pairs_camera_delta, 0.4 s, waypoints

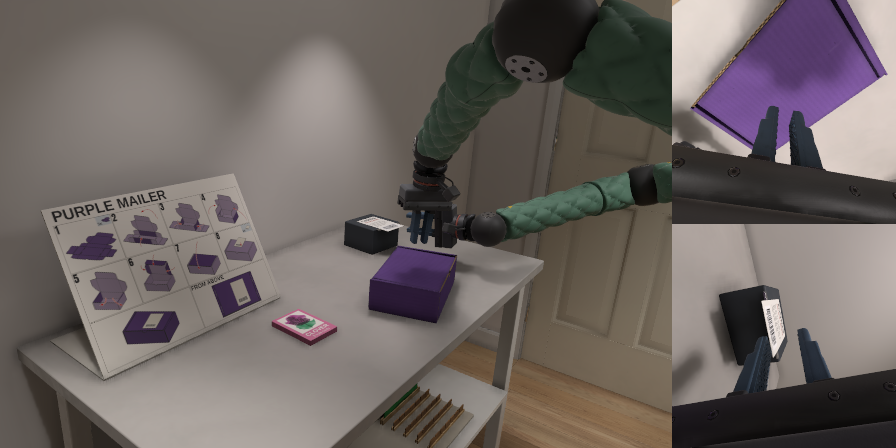R 208 -4 1427, -86 -9 49, -7 -96 -28, 30. L 189 30 1179, -9 93 36, -97 0 -24, 14. Base. Camera 1347, 4 -95 -31

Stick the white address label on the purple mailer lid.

R: position x=-2 y=+14 z=+11 rotation rx=-3.1 ry=+0.7 rz=+0.9 | L: position x=-21 y=-13 z=+23 rotation rx=+7.6 ry=-42.4 rz=-10.5 | base forward=+0 left=+0 turn_left=+0.0
